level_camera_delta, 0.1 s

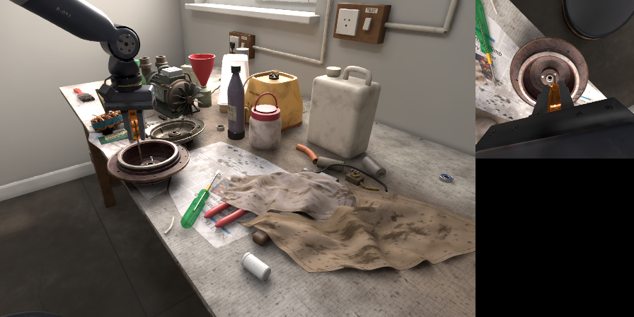R -259 333 713, 0 100 0, -100 0 -9, 19. Base. Camera 461, 0 49 87, 100 0 0

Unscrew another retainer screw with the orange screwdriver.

R500500500501559500481 B500500500
